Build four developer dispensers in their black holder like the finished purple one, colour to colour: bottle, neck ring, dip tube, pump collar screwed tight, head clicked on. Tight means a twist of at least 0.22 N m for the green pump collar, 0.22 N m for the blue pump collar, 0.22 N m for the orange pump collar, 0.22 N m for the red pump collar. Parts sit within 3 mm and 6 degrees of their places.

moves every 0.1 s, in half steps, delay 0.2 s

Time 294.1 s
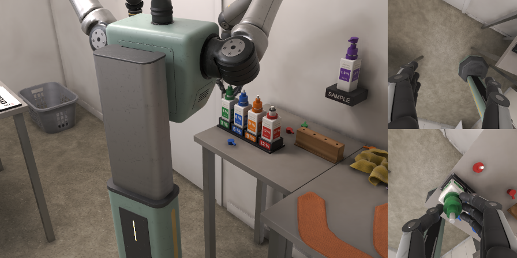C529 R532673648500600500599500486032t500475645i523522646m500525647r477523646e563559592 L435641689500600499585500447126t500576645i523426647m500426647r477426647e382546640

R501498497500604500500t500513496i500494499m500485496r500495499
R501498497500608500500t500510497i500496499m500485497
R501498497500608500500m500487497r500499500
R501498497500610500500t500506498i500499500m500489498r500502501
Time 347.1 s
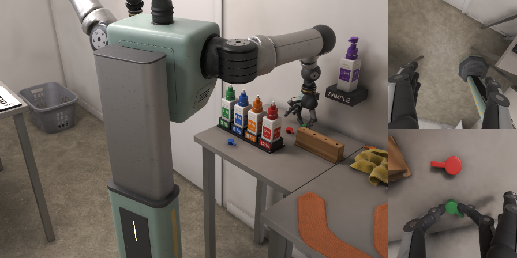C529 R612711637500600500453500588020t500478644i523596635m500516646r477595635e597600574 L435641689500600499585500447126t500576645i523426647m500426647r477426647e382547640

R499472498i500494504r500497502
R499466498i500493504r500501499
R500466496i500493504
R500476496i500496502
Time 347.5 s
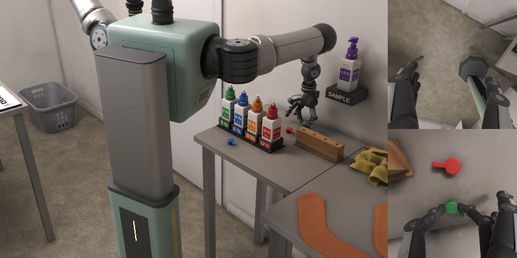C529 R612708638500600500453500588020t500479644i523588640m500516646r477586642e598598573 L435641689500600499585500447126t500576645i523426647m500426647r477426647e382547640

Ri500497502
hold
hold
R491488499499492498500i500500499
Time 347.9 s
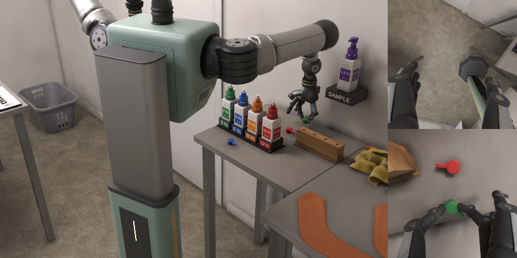C529 R612703637500600500453500588020t500479644i523582644m500516646r477584643e599596572 L435641689500600499585500447126t500576645i523426647m500426647r477426647e382547640

R481474501499482498500
R464454501500468500500
R449436502501454502500i500497501
R439424504500444500500
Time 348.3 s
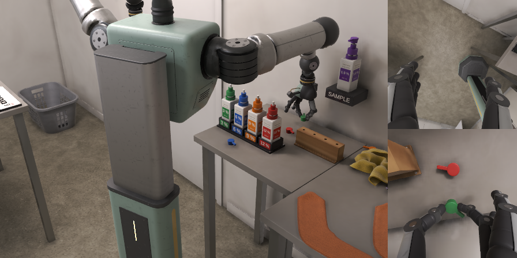C529 R609700638500600500445501583020t500479644i523581644m500516646r477584643e598593572 L435641689500600499585500447126t500576645i523426647m500426647r477426647e382547640

R435422504500442500500
R434418506500440500500
R436416505500438500500
R436420505498440501500e473438508
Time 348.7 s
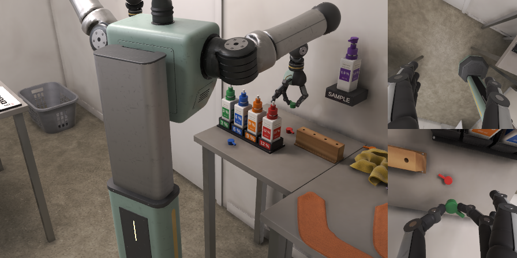C529 R596683639500600500415500553020t500479644i523578645m500516646r477584643e598582571 L435641689500600499585500447126t500576645i523426647m500426647r477426647e382547640

R433420504498440501500
R429424506500436500500
R426432507500430500500
R417442508500422500500
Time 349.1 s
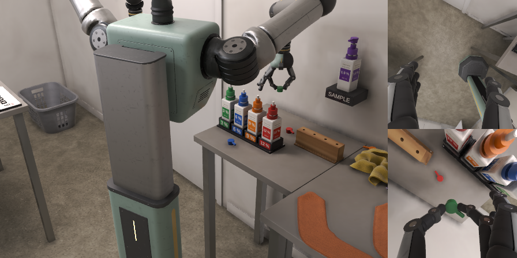C529 R581666641500600500400500509020t500479644i523578645m500516646r477584643e593568572 L435641689500600499585500447126t500576645i523426647m500426647r477426647e382546640

R413458508498420501500e454458524
R410476507498416501500e451466528
R413490508500418500500e451476529
R413496508501416502500
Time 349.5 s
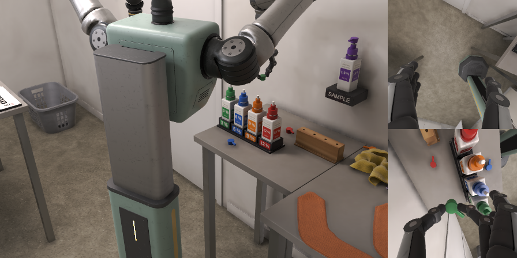C529 R563654644501600500413500451020t500479644i523578645m500516646r477584643e584558575 L435641689500600499585500447126t500576645i523426647m500426647r477426647e382546640

R415502507501418502500
R417510506500420500500
R425514505500430500500
R446514504501450502500
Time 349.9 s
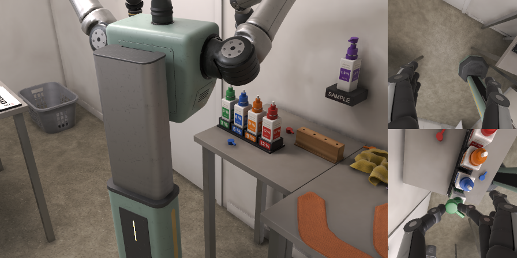C529 R543655646500600500459500409020t500479644i523578645m500516646r477584643e574553581 L435641689500600499585500447126t500576645i523426647m500426647r477426647e382547640

R468510501501470502500
R487504499501484502500
R497500497
hold
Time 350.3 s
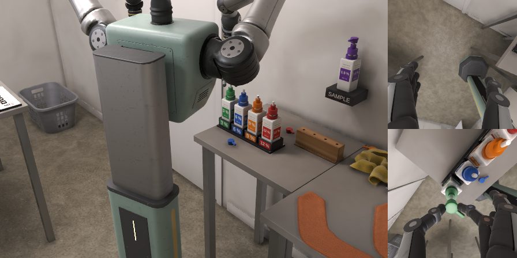C529 R532658648500600500492500400020t500479644i523578645m500516646r477584643e566553587 L434641689500600499585500447126t500576645i523426647m500426647r477426647e382546640

hold
hold
R503506497
R505514496
R505516496
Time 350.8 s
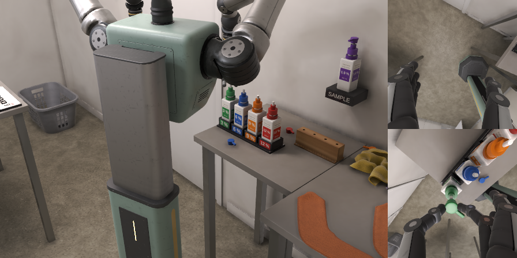C529 R532658648500600500493500400020t500479644i523578645m500516646r477584643e566553587 L435641689500600499585500447126t500576645i523426647m500426647r477426647e382546640

R503516497e494504507
R503514497e494504507
R500512496
R500512496
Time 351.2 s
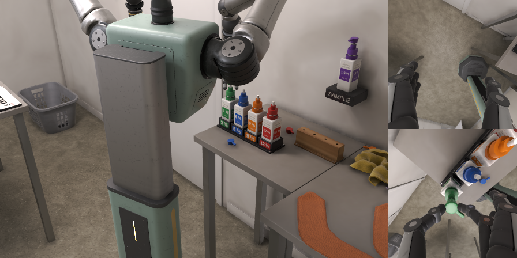C529 R533661648500600500493500400020t500479644i523578645m500517646r477584643e566554588 L435641689500600499585500447126t500576645i523426647m500426647r477426647e382546640

hold
hold
R500516496t500521491m500470485
R500522496t500523490m500468483
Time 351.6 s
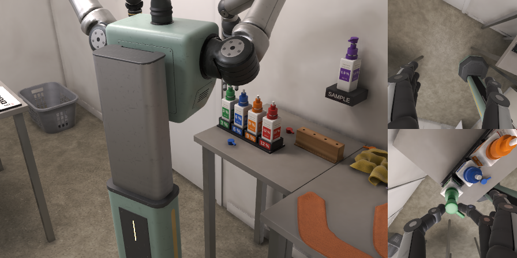C529 R533662648500600500493500400020t500479644i523578645m500517646r477584643e566554588 L434641689500600499585500447126t500576645i523426647m500426647r477426647e382546640

R500524496
R500528496m500467482
hold
R500520494
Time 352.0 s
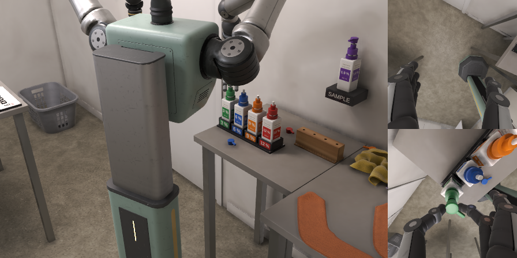C529 R533663648500600501492501400020t500480644i523578645m500517646r477584643e566555588 L434641689500600499585500447126t500576645i523426647m500426647r477426647e382546640

hold
hold
R500516494t500511497m500482494r500502499
R500512494t500501500m500499500r500501500
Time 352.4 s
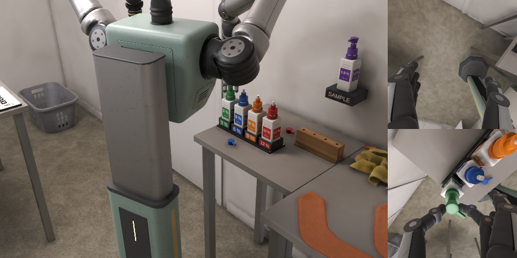C529 R533664648500600501492501400020t500480643i523578645m500517645r477584643e566556589 L434641689500600499585500447126t500576645i523426647m500426647r477426647e382546640

R500508494t500499500m500500501
R500504494m500501500
Rt500499500r500499500
Rt500499500i500502499m500500499r500501500
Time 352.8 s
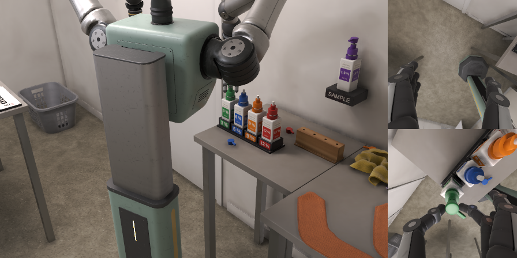C529 R533664648500600500493500400024t500478644i523578645m500520646r477584643e566556589 L435641689500600499585500447126t500576645i523426647m500426647r477426647e382547640

Rt500497500i500504498m500503500r500502499
Rt500497500r500501500
R501498497r500502499
Rt500499500m500501500
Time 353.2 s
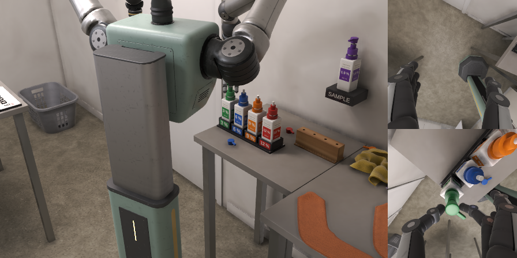C529 R533664648500600500493500400028t500476644i523580644m500522646r477586642e566556589 L435641689500600499585500447126t500576645i523426647m500426647r477426647e382546640

Rr500502499
Rt500501500i500502499r500502499
R500490496502502499500t500500501i500510494m500501500r500507495
R500476494i500515491r500506496
R497464475500520500500t500495501i500515491m500505501r500507495
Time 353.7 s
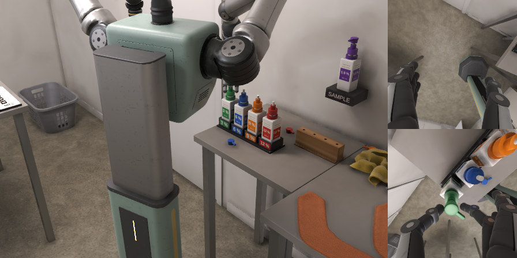C529 R533664648500600500493500400031t500474644i523582643m500523646r477587641e566556589 L435641689500600499585500447126t500576645i523426647m500426647r477426647e382546640

R489458444500550500500i500511492r500507494
R486464420500574500500i500506495m500505500
R486478409498586501500i500504496e542496465
R488508414498590501500e538512477
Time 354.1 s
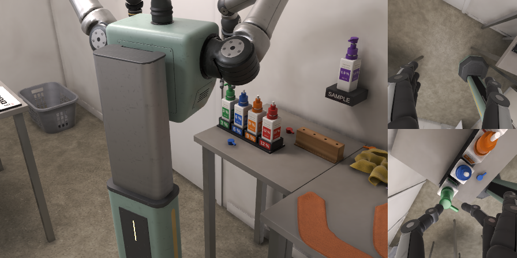C529 R532658642500600501475501403037t500472645i523598633m500526647r477595636e570552584 L434641689500600499585500447126t500576645i523426647m500426647r477426647e382546640

R492544428500588500500r500505496e535536497
R497576441498586501500i500501499e533556513
R501596457498576501500e524566523
R503604463500570500500r500504497e521578526
